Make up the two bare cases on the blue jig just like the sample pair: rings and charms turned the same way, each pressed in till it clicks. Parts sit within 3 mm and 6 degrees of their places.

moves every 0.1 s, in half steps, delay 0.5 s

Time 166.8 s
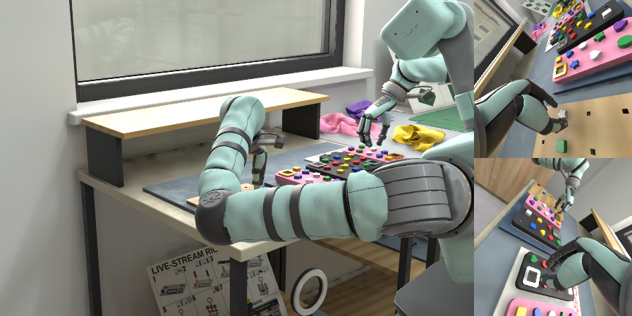C516 R585598622498600499405498468015t512525604i518553605m503553606e676552608 L512611576501600501477501403014t513479605i513441606m505463562e494595486

Lt500495500i500506500
L501500498500500500500t500495500i500507500
Lt500498499i500503499
Lt501494498i501506498m500500499
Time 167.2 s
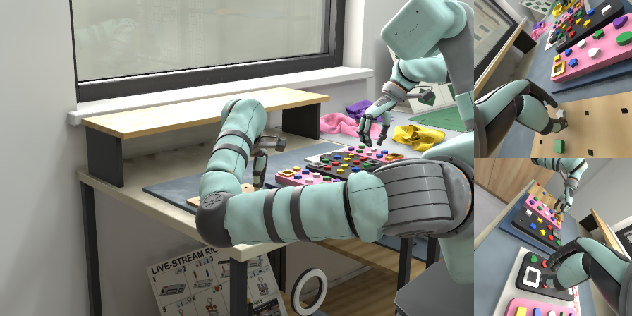C516 R585598622498600499405498468015t512525604i518553605m503553606e676552608 L512611576500600501477501403012t513478605i513443606m505463562e494595486

Lt501492497i501507497m500500497
Lt501491498i501508498
L501498498m500500497
L501490498m500500497
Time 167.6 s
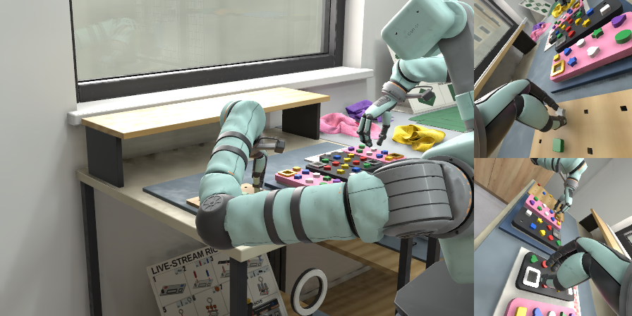C516 R585598622498600499405498468015t512525604i518553605m503553606e676552609 L512611576500600502477502403007t513475605i513448606m505463562e494595486

L501480498
L506464498t500494498i501506498m500500497
L515452500t500495499i501505499
L543456505m500500499
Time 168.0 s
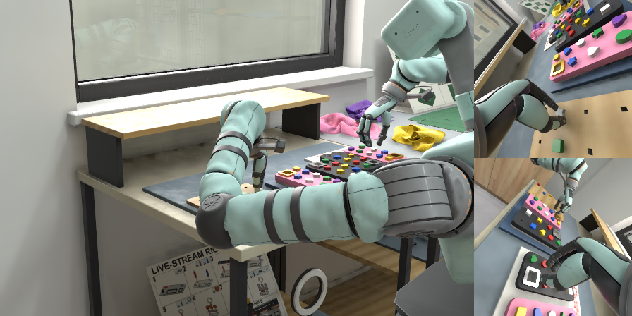C516 R585598622498600499405498468015t512525604i518553605m503553606e676552609 L511611576500600502477502403006t513474604i513449606m505463560e494595486

L573466511m500500501
L589480516i501505498e520492544
L596490518
L598496517t501493498i501506498
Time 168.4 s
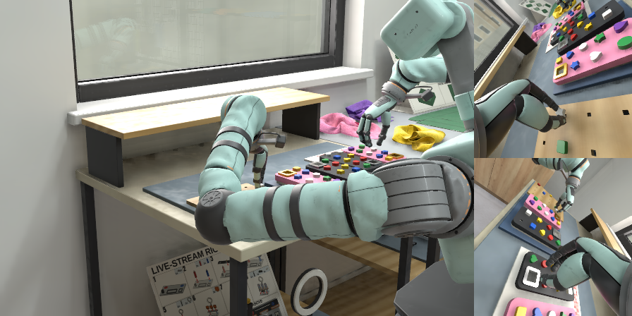C516 R585598622498600499405498468015t512525604i518553605m503553606e676552608 L512606576500600502477502403006t513474605i513449606m505463556e494591488

L598496517
L598496517t501492498i501507498m500500499
L598496517t501492498i501508498m500500498
L595496516
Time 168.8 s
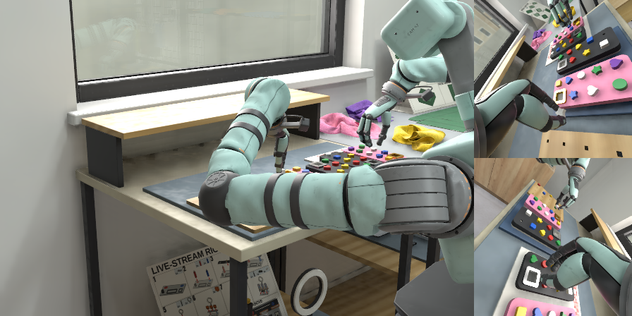C516 R585598622498600499405498468015t512525604i518553605m503553606e676552609 L529601580500600502477502403006t513474605i513449606m505463557e498587497

L591496515m500500498e548498549
L580500514
L565502510t501493498
L540510504t501495499i500505498m500500501
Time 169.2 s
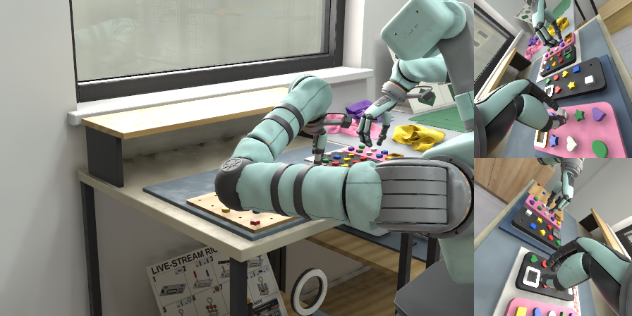C516 R585598622498600499405498468015t512525604i518553605m503553606e676552609 L551600584500600501477501403005t513473605i513449606m505463557e505584508

L519516501
L508512498m500500502
hold
hold
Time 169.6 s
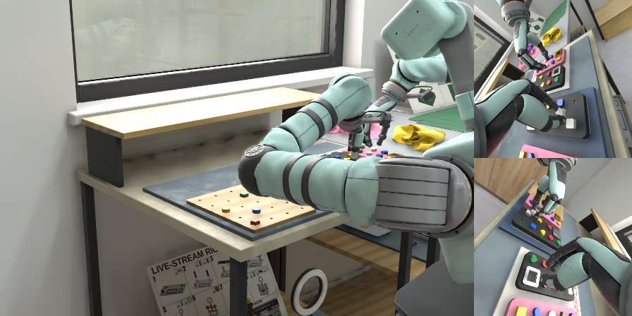C516 R585598622498600499405498468015t512525604i518553605m503553606e676552609 L571601589500600501477501403005t513473605i513449606m505463554e515582518

hold
L497496497
L495498497
L498498499501502498500
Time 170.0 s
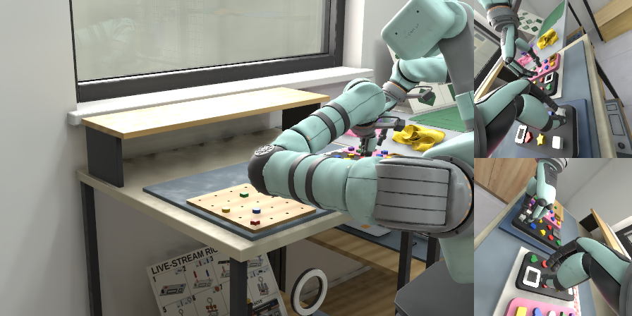C516 R585598622498600499405498468015t512525604i518553605m503553606e676552609 L574604589500600502477502403006t513474605i513449605m505463556e516584519

L499498498
L499500496500502500500
L499502496
L501504498
L501504498
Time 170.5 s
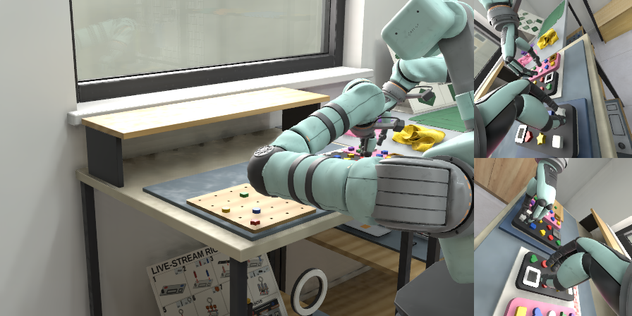C516 R585598622498600499405498468015t512525604i518553605m503553606e676552609 L573604589501600502476502403006t513474605i513449605m505463556e516585518

L499504498
L499506498
hold
Lt500495499i501506499
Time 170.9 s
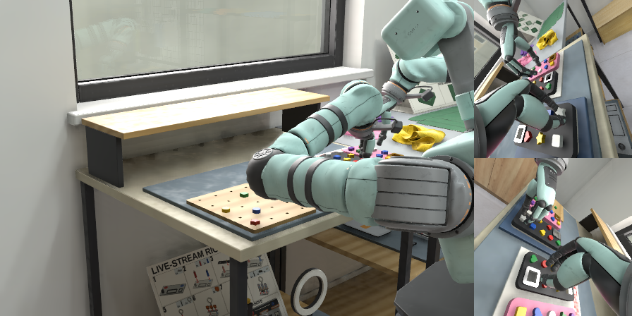C516 R585598622498600499405498468015t512525604i518553605m503553606e676552609 L573605589501600502475502403006t513474605i513449605m505463556e516585518

Lt500494498i501507498
Lt500493498i501508498
R499494498t500497500i500502500m500503500 Lt500495498i501506498m500500499
R499482498t500492500i500508500m500509500 L499500498t500498500i500502500m500500499
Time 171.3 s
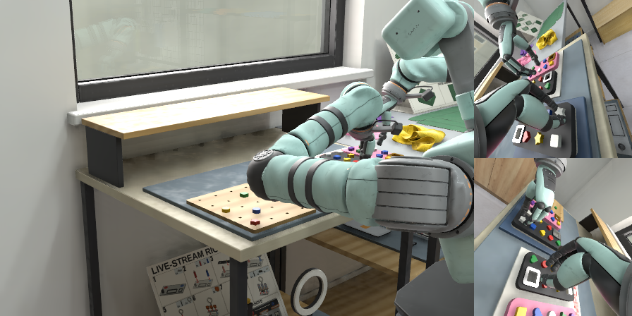C516 R585597622498600500405498468015t512525604i518553605m503553606e676552609 L573605589501600502475502403005t513473605i513448605m505463556e516586518

R499472498t500487500i500513500m500514500 L499496498t500501500i500499500m500500501
R501468498t500483500i500517500m500517500 Li500498500m500500501
R501470496t500483500i500516500m500516500 L499494496t500502500i500497500
R501482496 L499480496t500502500i500497500
L496464493500498500500t500505500i500494500m500500501
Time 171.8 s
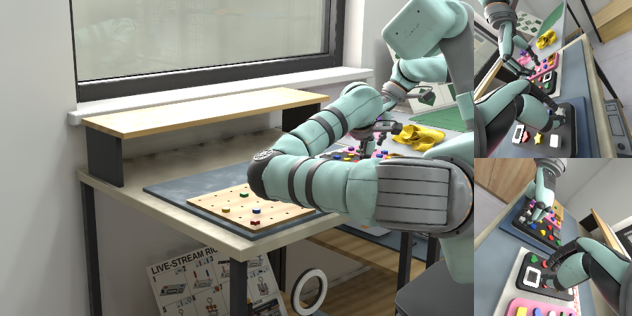C516 R585597622498600499405498468018t512524604i518554605m503554606e676552609 L573605589501600502475502403006t513474604i513449606m505463556e516586518

L479450485500496500500t500510500i500490500m500500502
L458444476501494502500t500515500i500486500
R499496496 L439452465500494500500t500517500i500483500m500500502
L424466456500494500500t500514500i500486500m500501504
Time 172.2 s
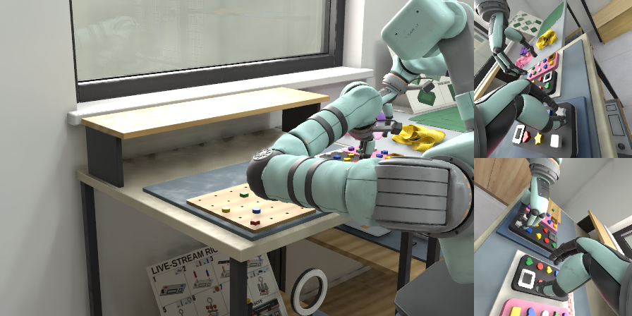C516 R585591622498600500405498468057t512505605i518574606m503575606e676551608 L573604589501600502475502403009t513476605i513446606m505463557e516584518

L415480452500494500500e450506443
L412490451498494501500e452516438
L414496450498494501500
L414498450498494501500
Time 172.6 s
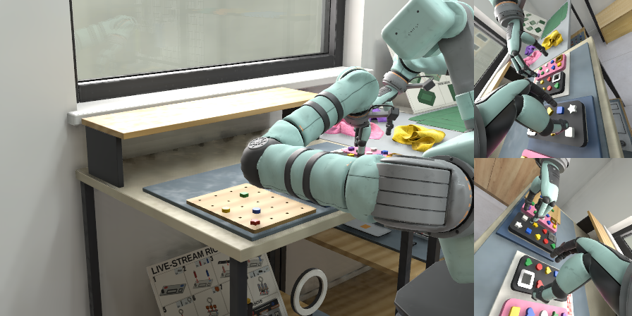C516 R585591622498600499405498468062t512502604i518576606m503576606e676551608 L566594586501600502479502402026t513487605i513435606m505463558e509577513

L412498451498494501500
L412498451498494501500
L415500452498494501500
L419500453498494501500e479516437
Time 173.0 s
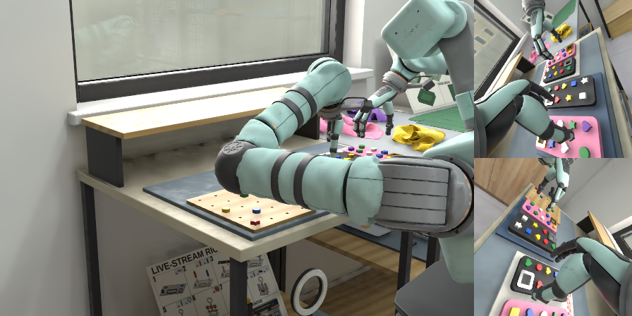C516 R585591622498600499405498468062t512502604i518576606m503576606e676551608 L548591575501600502483503401042t513498605i513423606m505464562e498579499

L427498459498494501500e486516446
L439498467500494500500
L458496474
L472498481499498502500
